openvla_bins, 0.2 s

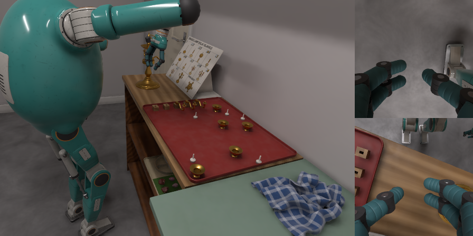R -121 -260 1113, -32 85 41, -69 -50 51, 26, tips 0 -22 145, 12 21 146, -12 21 147. L -673 120 1527, -8 87 48, 70 39 -60, 20, tips 0 19 146, 12 -18 147, -12 -18 147. Base. Camera 1314, 8 -88 -48

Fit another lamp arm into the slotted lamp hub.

155 157 114 134 82 103 52 128 128 128 128 128 128 128 128 128 128 128 128 128 128 128 41 128 128 128 128 128 128 128 128 128 128 128 128
